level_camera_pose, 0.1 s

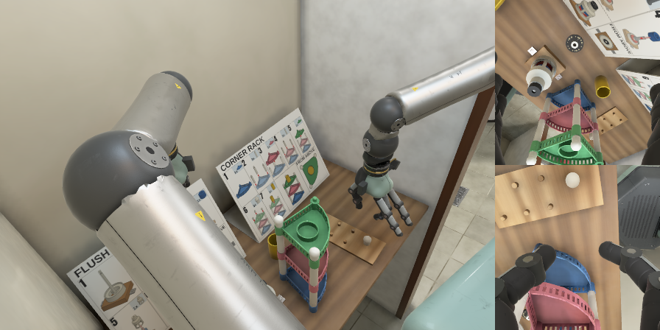R 251 714 609, 0 100 -1, 64 0 -77, 37, tips 0 -29 145, 23 102 129, 0 27 146, -23 103 129. L -216 540 520, 0 100 -1, -3 1 100, 126, tips 0 76 145, 23 -74 147, 0 -74 147, -23 -74 147. Base. Camera 916, -8 64 76, 99 12 0
R563679402500600499564500423037t500500500i500500500m500500500r500500500 L446635380500600499497501600126t500500500i500500500m500500500r500500500 B500500500

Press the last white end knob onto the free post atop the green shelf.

R567690407500600499564500423037r500499500
